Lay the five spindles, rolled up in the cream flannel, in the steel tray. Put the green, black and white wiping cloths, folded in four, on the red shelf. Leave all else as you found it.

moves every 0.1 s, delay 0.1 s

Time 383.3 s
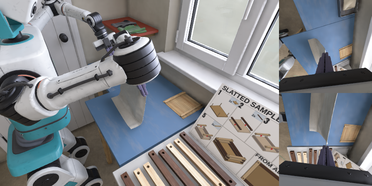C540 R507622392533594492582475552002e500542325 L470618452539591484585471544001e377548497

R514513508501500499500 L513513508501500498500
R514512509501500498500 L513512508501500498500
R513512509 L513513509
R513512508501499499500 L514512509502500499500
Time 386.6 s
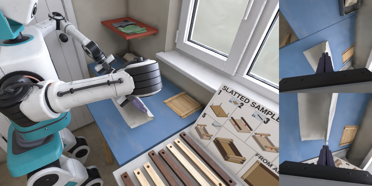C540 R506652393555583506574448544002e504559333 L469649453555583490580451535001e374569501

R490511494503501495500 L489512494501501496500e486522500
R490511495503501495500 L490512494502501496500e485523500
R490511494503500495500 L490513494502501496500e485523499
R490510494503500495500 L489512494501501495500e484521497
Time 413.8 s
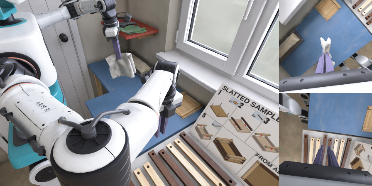C540 R519627340500600500585500553017e488549273 L472599444512599509497510401003e410549485

L484478524506513496500e473485514
L484479524507513496500e472491514
L485479524507514496500
L485479524506514496500
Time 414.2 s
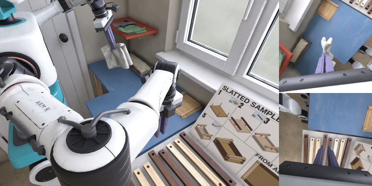C540 R519627340500600500585500553017e488549273 L465591453520597515480519404003e398542492

L484478524506513496500
L484479525507513496500
L484480528508512496500
L484481532508510496500
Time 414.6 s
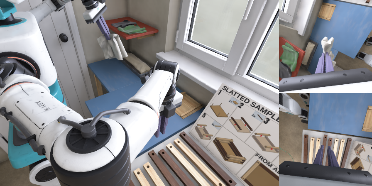C540 R519627340500600500585500553017e488549273 L458580466531593520461532414003e384541497

L483482536508509496500
L483483539509509496500
L483483539510508496500
L483483538510508496500
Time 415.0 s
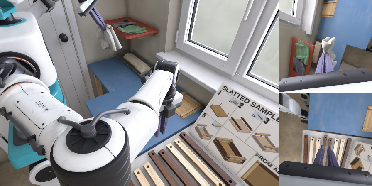C540 R519627340500600500585500553017e488549273 L450573482540588527452545425003e367543500

L484483539510508496500
L483483539509508496500
L483483539509508495500
L483483538510508495500
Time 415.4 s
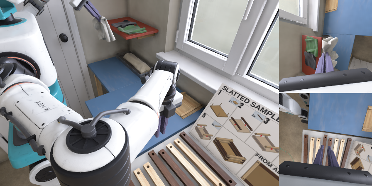C540 R519627340500600500585500553017e488549273 L443566496548581532447556437003e350547500

L483483538510508496500
L484483538509508496500
L487486540508506496500
L489490542507504496500
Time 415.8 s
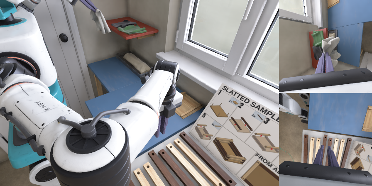C540 R519627340500600500585500553017e488549273 L436559513558573536444568452003e335551496

L491492543506503496500
L492493544506502496500
L492495544505501496500
L492495544505501495500
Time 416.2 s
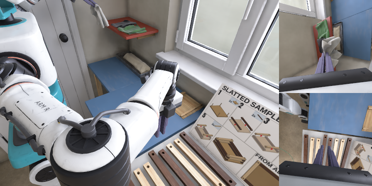C540 R519627340500600500585500553017e488549273 L431555532564566540446575461003e328554493

L492494544505501495500
L493494542505501496500
L495496533504500497500
L497497522503500498500
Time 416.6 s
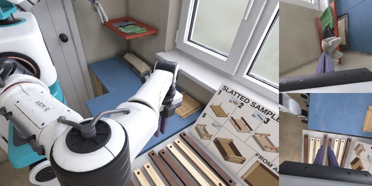C540 R519627340500600500585500553017e488549273 L428552551568559542450580467003e327554492

L498498510
hold
hold
hold
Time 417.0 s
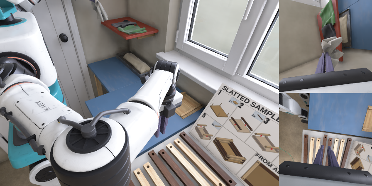C540 R519627340500600499585500553017e488549273 L427552557569557544452582470003e327554492

L500500500
hold
hold
hold
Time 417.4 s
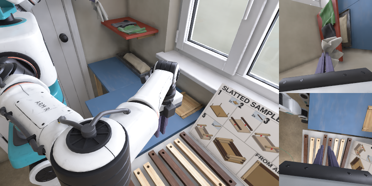C540 R519627340500600499585500553017e488549273 L427552557569557544452582469003e327554492

hold
hold
hold
hold
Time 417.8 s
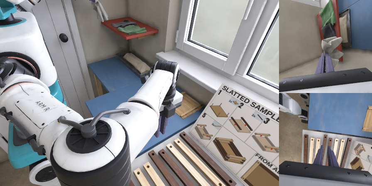C540 R519627340500600499585500553017e488549273 L427552557569557544452582469003e327554492

hold
hold
hold
L506500506501500499500
L512501513501500498500
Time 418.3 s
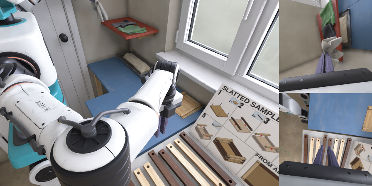C540 R519627340500600499585500553017e488549273 L427552557570557544452582470003e327554492

L518502520502500498500
L521501524502500497500
L523500525502500497500
L522501525503499497500e520495506
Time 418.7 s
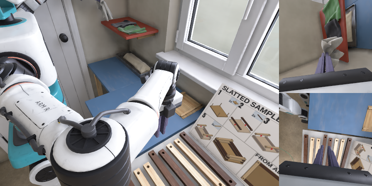C540 R519627340500600499585500553017e488549273 L435552566572554544454584471003e334554495

L522501525503499497500
L522500525503500496500
L523502525502500496500
L523502524502499497500
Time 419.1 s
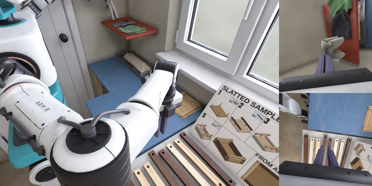C540 R519627340500600499585500553017e488549273 L445553577574549546458587474003e344552499

L524503521502499498500
L526505519502499498500
L527507518
L527507518501500498500
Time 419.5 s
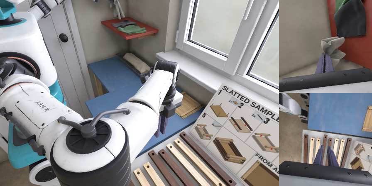C540 R519627340500600499585500553017e488549273 L454555585575547547461589475003e357551501

L527506518502500498500
L526506517
L521505513501499499500
L514504508
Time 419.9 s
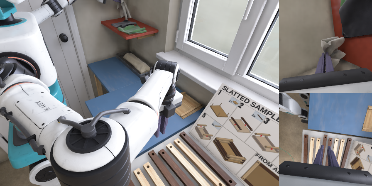C540 R519627340500600499585500553017e488549273 L466558593576545547462590476003e376549500

L505504504
L498507500
L494511497
L492511495
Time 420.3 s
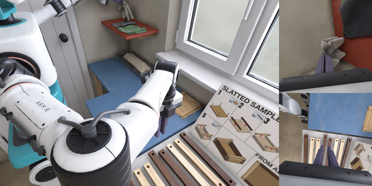C540 R519627340500600499585500553017e488549273 L469561595576544548463590477003e381549499

L490509493
L488507492
L487506492
L487507492
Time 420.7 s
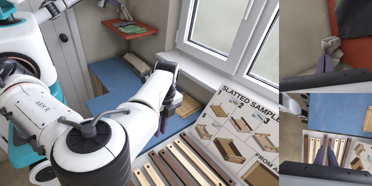C540 R519627340500600500585500553017e488549273 L464565592576544548463590477003e370554501

L488508492
L489510493
L490511493499501501500
L490512494
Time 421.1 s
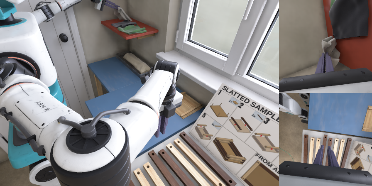C540 R519627340500600500585500553017e488549273 L459569588576544548463590477003e360557501

L490512494499500501500
L490512494499500502500
L491512494
L491513494499500501500
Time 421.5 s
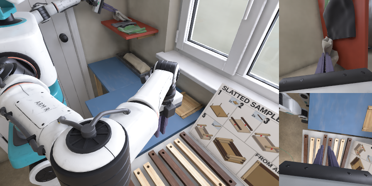C540 R519627340500600500585500553017e488549273 L455573586575546548461589475003e354558501

L490513494499500501500
L490512494499501502500
L491512494
L491512494499500501500
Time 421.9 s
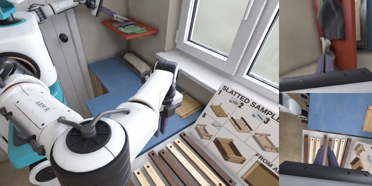C540 R519627340500600500585500553017e488549273 L450580583574549546459587474003e348559500

L490512494
L489510493500500501500
L489509493
L489509493
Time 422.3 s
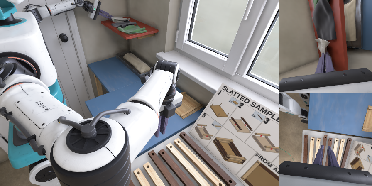C540 R519627340500600499585500553017e488549273 L446584580573550547458587474003e342560498

L491507495
L494505496
hold
hold
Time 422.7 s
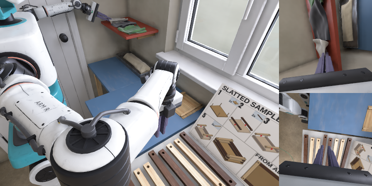C540 R519627340500600499585500553017e488549273 L442587578573550546458587474003e337559497

hold
L501498500500500500516
L501497500499500500500
L500497500
L500498500
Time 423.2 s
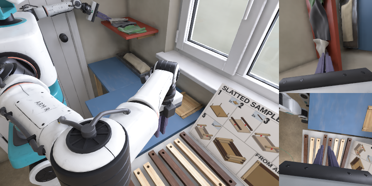C540 R519627340500600499585500553017e488549273 L443587578573550546458587473003e338559497

hold
L499499500
L498499499
L496499497
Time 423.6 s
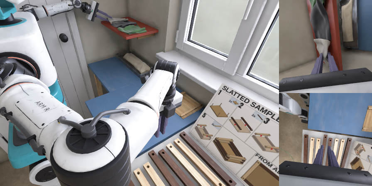C540 R519627340500600499585500553017e488549273 L443586578573550546458586473019e338559497

L492500495
L487500492
L482499489
L478499487500500500504
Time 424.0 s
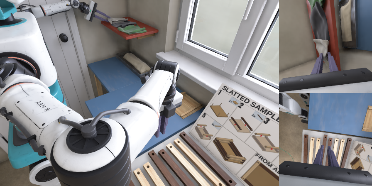C540 R519627340500600499585500553017e488549273 L439586576573550546458586473019e334559495

L478497486499500501500
L481495486498501503511
L485489486497501506500
L488485486495500509521
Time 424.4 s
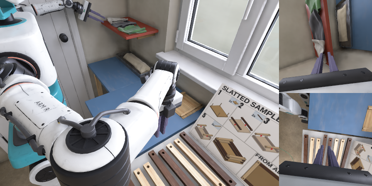C540 R519627340500600500585500553017e488549273 L430584570572552545456585472019e324556491

L490482486493500510500
L491481486493500511509
L491481486493500511500
L492481485494500510512
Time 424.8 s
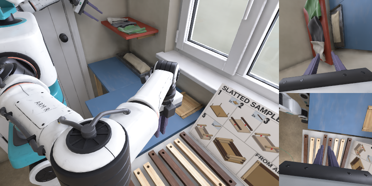C540 R519627340500600499585500553017e488549273 L425577564564566540445576465049e326556492

L496480485495500508500
L501480485496500506512
L505480484497500505500
L506480484498500504512e517493505
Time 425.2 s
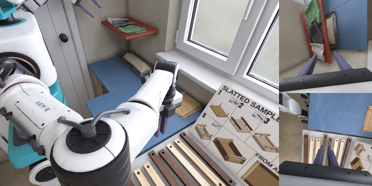C540 R519627340500600499585500553017e488549273 L423569558556575535437566460071e334555495

L506480484498500504500
L506480485498500503504
L505485489498500503500
L503491493
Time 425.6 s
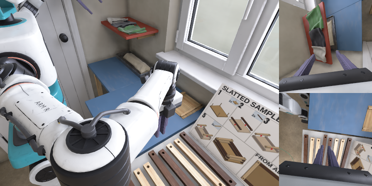C540 R519627340500600499585500553017e488549273 L426560551552579532433561457089e341552498

L501496496
hold
hold
hold
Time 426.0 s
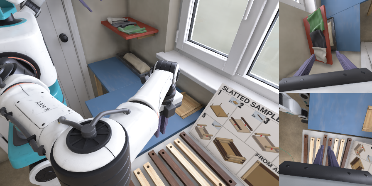C540 R519627340500600499585500553017e488549273 L427557548550581531432559457089e344551499

hold
R498500500500500500509 L501506493500500500503
R496499500500500500522 L502512485500500500508
R495499499 L502517478
R494499499500500500536 L502520474500500500509
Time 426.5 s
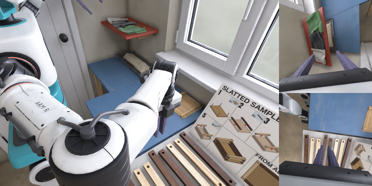C540 R518626340500600500585500553017e487549273 L427560544550581531432559457097e341552498

R494498500 L503521472
R494498500500500500524 L503521471499501500505
R494499499 L503521471
R494499499500500500514 L503521472500500500505
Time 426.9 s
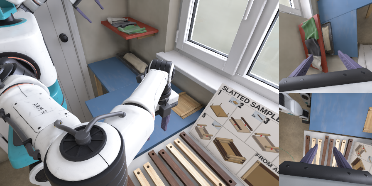C540 R515626340500600499585500553066e487549272 L429569531550581531432559457107e334554495

R494498500 L503522472
R493498500500500500514 L502522472499501501504
R493499500 L502521472
R494499499500500500514 L503521472499500500505
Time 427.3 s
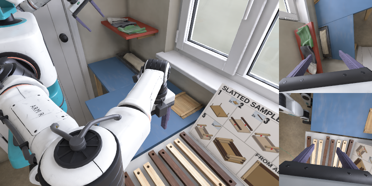C540 R513625340500600500585500553094e486550270 L430578521550581532431559457116e329555493

R494499499 L503521471
R494499499500500501514 L503522471500501500505
R494499499 L503521472500501500500
R494498500500500500505 L503521473
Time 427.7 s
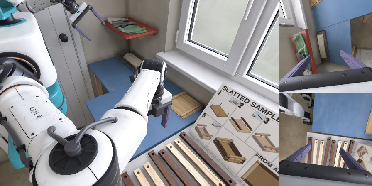C540 R510625339500600500585500553122e485550269 L431587508550581532432559457126e326555492

R495499500 L502516479
R497499500 L501510486
L501505493
R499500500
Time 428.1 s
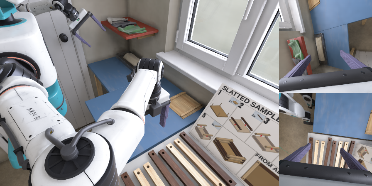C540 R508624339500600500585500553127e484550268 L432594499550581531431559457126e327556492

hold
hold
L502495502498497499500
L506490504496493498500
L509486505494490496500
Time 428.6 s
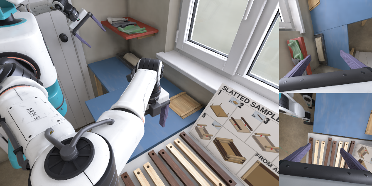C540 R508624339500600500585500553127e484551268 L433594499550581531432559455126e328556493

L510483506492488495500
L510482507492487495500
L511482507493487495500
L511482507493487495500
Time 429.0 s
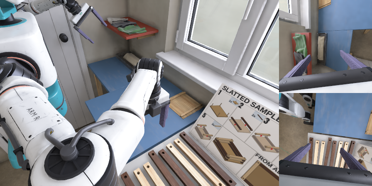C540 R508624339500600500585500553127e484551268 L437587501550581531445557438126e334556495

L511482507492487495500e517496505
L511482507492488495500e516495504
L511483507492488495500e515496504
L513485508493487495500e518496504
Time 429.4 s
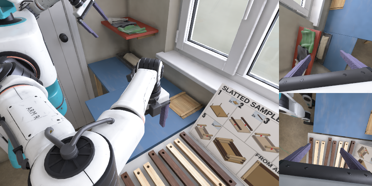C540 R508624339500600500585500553127e484550268 L441580504550581531461553424126e341555498

L516489510493487496496
L518494513492487495500
L520497515492487495493
R500500500 L521498515493487495500
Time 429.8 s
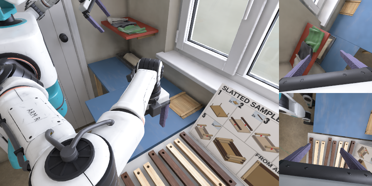C540 R508624339500600500585500553127e484551268 L447574508549581531480545413126e349554500

L522498514493487495496
L522498514493487495500
L521498515493488495497
L521498515493488495500
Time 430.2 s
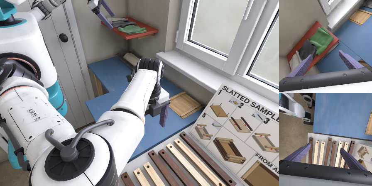C540 R508624339500600500585500553127e484551268 L458573515549582531504533406115e359553501

L521497515493487495496
L521497514493487494500
L521497514493487494497
L521498515492487495500
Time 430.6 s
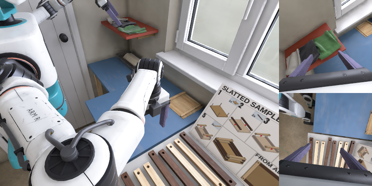C540 R508624339500600500585500553127e484551268 L466572521549582531522523405108e368553501

L522498515492487495496
L522497514493487495500
L520497514494488495500
L515498511495491496500
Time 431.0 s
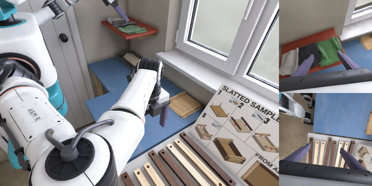C540 R508624339500600500585500553127e484551268 L476571528549582530544507410101e378552500

L510499507497494497500
L505499503499497498500
L501500501500499499503
hold
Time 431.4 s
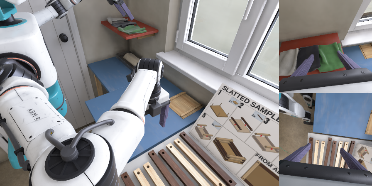C540 R508624339500600500585500553127e484551268 L481571532550581531553500415101e382552499

hold
hold
L500500500500500500496
hold
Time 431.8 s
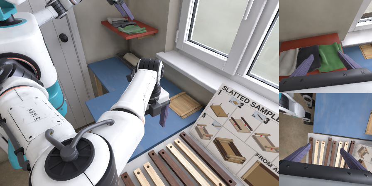C540 R508624339500600500585500553127e484551268 L481571532550581531553500415104e382552499

hold
L493500494500500501505
L485500487499500502513
L478501481
